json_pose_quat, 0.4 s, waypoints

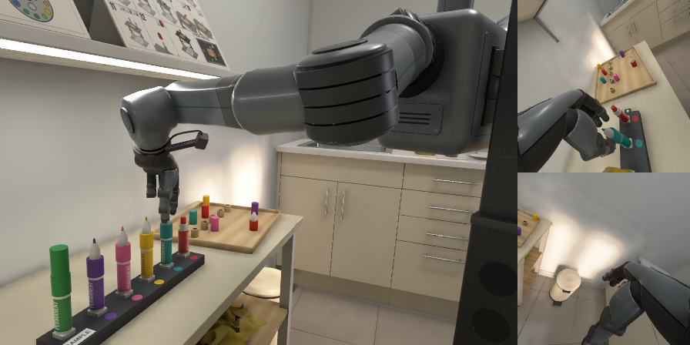R 379 -424 282, 0 -1 -100, 100 -1 0, 96, tips 17 -13 122, 29 106 123, 6 107 125, -18 107 121. L 394 438 140, -1 1 -100, -79 62 1, 32, tips 17 -22 124, 26 -71 125, 6 -71 125, -13 -40 66. Base. Camera -230 814 358, 69 -70 -18, -71 -71 4
{"right": {"position": [0.379, -0.424, 0.282], "rotation": [0.002, 0.710, 0.704, -0.002], "gripper": 0.096, "thumb": [0.017, -0.013, 0.122], "index": [0.029, 0.106, 0.123], "middle": [0.006, 0.107, 0.125], "ring": [-0.018, 0.107, 0.121]}, "left": {"position": [0.394, 0.438, 0.140], "rotation": [0.001, 0.437, -0.900, -0.004], "gripper": 0.032, "thumb": [0.017, -0.022, 0.124], "index": [0.026, -0.071, 0.125], "middle": [0.006, -0.071, 0.125], "ring": [-0.013, -0.040, 0.066]}, "base": [0.000, 0.000, 0.000]}

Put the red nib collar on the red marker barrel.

{"right": {"position": [0.380, -0.424, 0.282]}, "left": {"position": [0.408, 0.416, 0.172], "rotation": [0.002, 0.518, -0.855, -0.004], "ring": [-0.013, -0.041, 0.066]}}
